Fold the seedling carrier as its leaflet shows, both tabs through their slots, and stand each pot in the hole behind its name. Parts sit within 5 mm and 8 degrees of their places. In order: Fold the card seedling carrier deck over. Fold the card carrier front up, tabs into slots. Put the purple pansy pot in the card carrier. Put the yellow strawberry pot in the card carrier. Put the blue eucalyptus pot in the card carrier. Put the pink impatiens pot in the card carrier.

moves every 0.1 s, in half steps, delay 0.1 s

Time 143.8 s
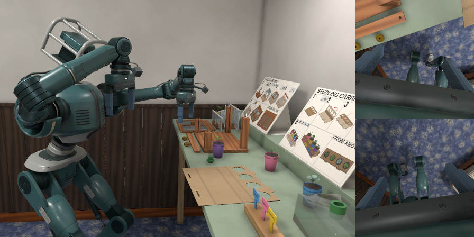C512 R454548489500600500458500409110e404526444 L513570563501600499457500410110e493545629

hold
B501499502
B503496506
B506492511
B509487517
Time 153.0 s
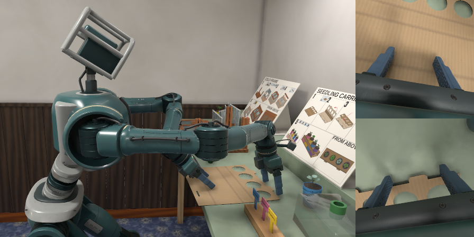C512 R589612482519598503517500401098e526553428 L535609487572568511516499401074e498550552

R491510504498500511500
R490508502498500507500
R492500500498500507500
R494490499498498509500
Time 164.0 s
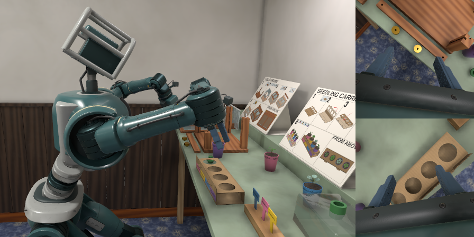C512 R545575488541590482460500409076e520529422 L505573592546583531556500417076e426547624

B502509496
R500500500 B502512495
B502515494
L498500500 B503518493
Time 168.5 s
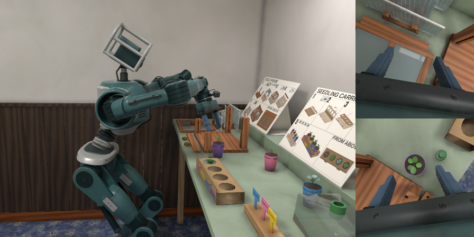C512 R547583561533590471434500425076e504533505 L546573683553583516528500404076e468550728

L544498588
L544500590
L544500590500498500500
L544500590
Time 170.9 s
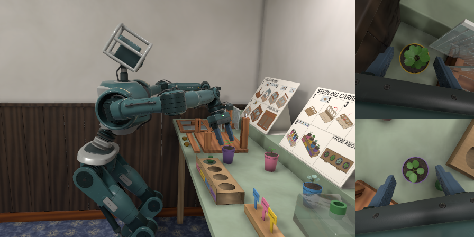C512 R559592543533590472435500424076e500539495 L581595741553583516530500405076e477553725

R512536489
R508522492
hold
hold
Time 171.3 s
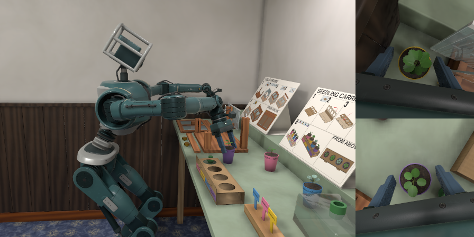C512 R562599540533590472435500424076e500543494 L582597741554583517530500405076e478554725

R500498502498500500472 L500500500500500500472
hold
hold
hold
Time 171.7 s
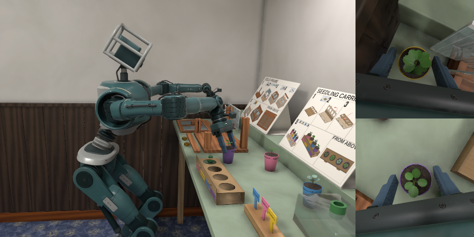C512 R562599541533590471435499424062e500543494 L582597741554583517530500405063e478554725

hold
hold
R500500500500500500492 L500500500500500500492
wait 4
R496474501 L498464499
R488448501502498500500 L495430497
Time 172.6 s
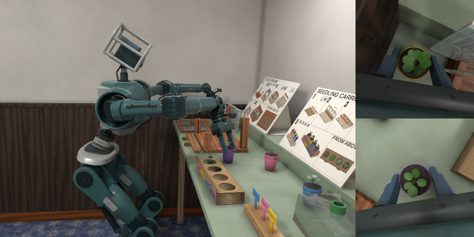C512 R562598541533590471435499424054e500542494 L582597741553583517530500405055e478553725

R466442502502494500500 L491414498
R445450503500490500500 L491416496
R433456506500486500500e469474474 L490414484500504500500
R430460507500486500500e467474473 L486412466500508500500
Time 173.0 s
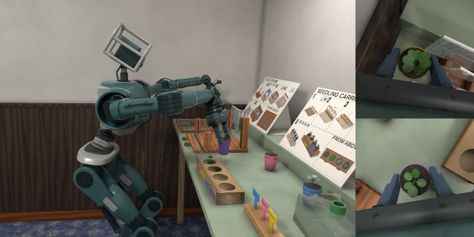C512 R555587541535590473439500421054e496538491 L581581741554583516530500405055e478550724

R427460505500486500500 L479418447500512500500
R432464506500488500500 L475428430500516500500
R458478504500492502500 L469452415500518500500
R486492501499498502500 L467476405500518500500
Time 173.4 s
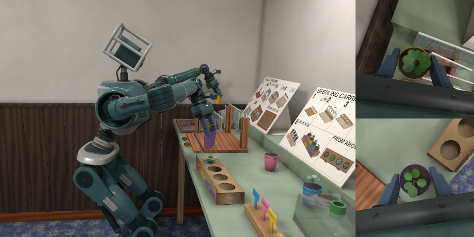C512 R539579542538590477447501415054e489533485 L576563730555583512521500402055e477546725

L464494400499516502500
L463500398499516502500
L463502396500516500500
L461504398498516500500e494494501
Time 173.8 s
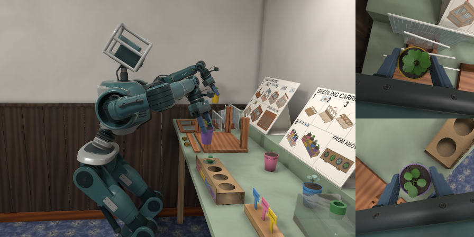C512 R537578542537590477448500415054e489533485 L568559708556583505509500400055e474547726

L461504398498516500500
L463504398498518500500
L463508396499518502500
L463508398500516502500
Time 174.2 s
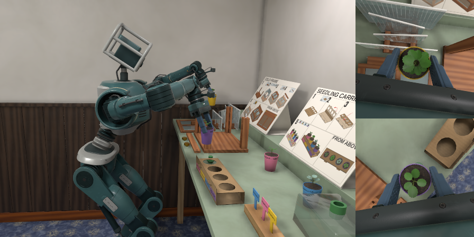C512 R537578542537590477448500415054e489533485 L560560686556582498496500400055e473546726

R500500500 L463512398500516500500
L461514398498516500500e525486486
L461516398498516500500e529482483
L465516408500516500500
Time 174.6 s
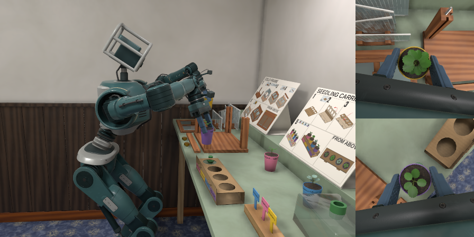C512 R537578542537590477448500415054e489533485 L552563663556583491484500401055e479544723

L478510444500510500500
L494504483
L500500500
hold
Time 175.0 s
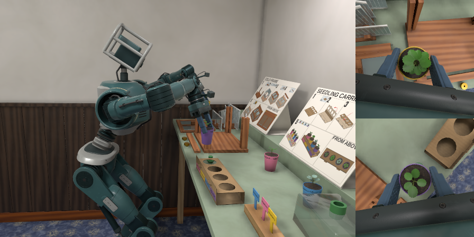C512 R537578542537590477448500415054e489533485 L547565650555583487477500403055e484542720

hold
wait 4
B500499500
L500498500 B500496500
L500498500 B501493500
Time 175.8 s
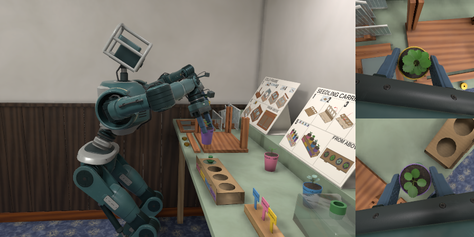C512 R537578542537590477448500415054e489533484 L547565650555583487477500403055e483542720

B502489500
B502485501
B503482501
B503478501
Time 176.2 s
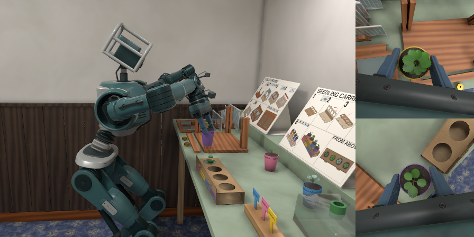C512 R538578536537590477448500414054e489533478 L547565644555583487477500403055e484542714

B504475501
B504473501
B504470501
B504468501
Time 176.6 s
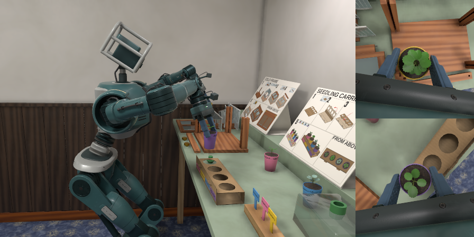C512 R539578524537590477449500414054e491533466 L548565632555583488478500403055e484542702

B505466501
B505465501
B505463501
B505462501
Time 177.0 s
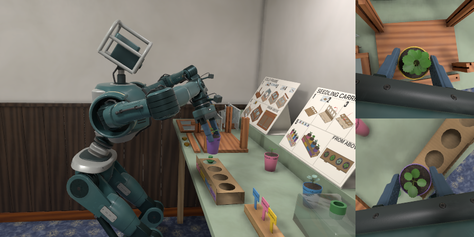C512 R541578509537590477449500414054e492533451 L550565617555583488478500402055e485542686

B506462501
B506462501
B506462501
B505463501
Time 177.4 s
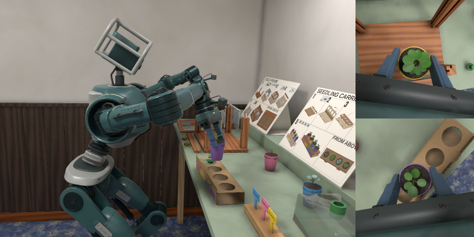C512 R542578494537590477449500414054e494533438 L551565602555583488478500402055e486542674

B505465501
B505466501
B505467502
B504470501
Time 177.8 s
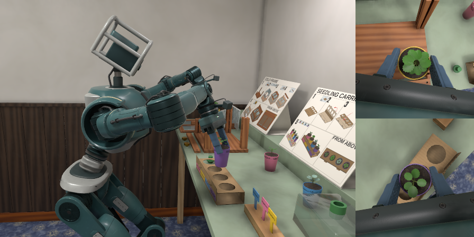C512 R544578479538590477449500414054e496533422 L552565587555583488479500402055e487542658

B504473501
B503475501
B503478501
B503481500
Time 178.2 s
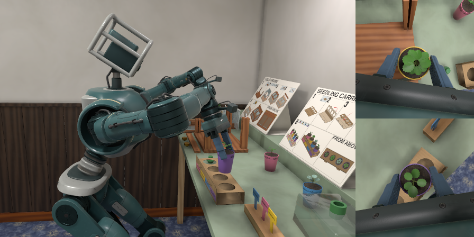C512 R545578466538590478450500414054e498533408 L553565574555583488479500402055e488542643

B502485500
B502488501
B501492501
B501496500
